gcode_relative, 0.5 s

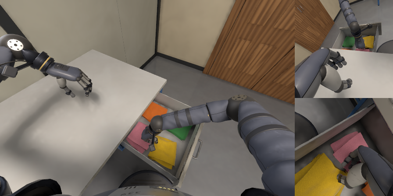R 354 -21 684, -9 -41 -91, 18 89 -42, 13, tips 15 27 124, 15 66 125, 6 43 74, -10 40 66, -21 39 59. L 435 297 1018, -13 -4 -99, -20 98 -1, 40, tips 15 -19 124, 21 -74 125, 4 -75 125, -13 -75 122, -28 -77 109. Base. Head 2 52. Camera 126 3 1397, 62 2 -79, 4 -100 0

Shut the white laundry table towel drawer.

T1 G91 G1 X-8.0 Y-33.4 Z71.4 A6.1 B-1.6 C-6.0 S11.2
T1 M100 (thumb) -0.1 2.3 -0.5
T1 M100 (index) 0.5 -2.4 -0.6
